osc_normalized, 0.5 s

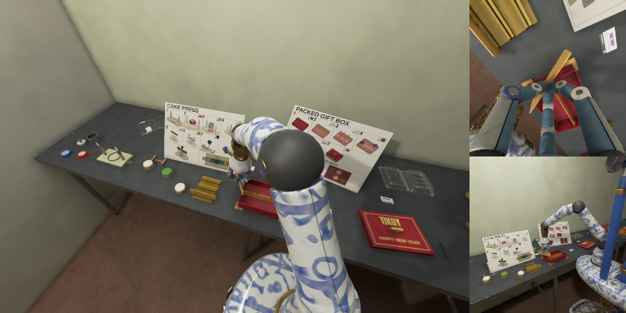R 451 294 105, 0 1 -100, 53 -85 -1, 0, tips 0 -9 146, 6 4 145, -5 3 145. Base. Camera 16 176 732, 65 21 -73, 31 -95 0

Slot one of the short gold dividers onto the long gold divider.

[-0.022, -0.244, -0.017, -0.001, -0.006, -0.556, 0.92, 0.000, 0.000, 0.000, 0.000, 0.000, 0.000, 0.000, 0.000, 0.000, 0.000, 0.000, 0.000]
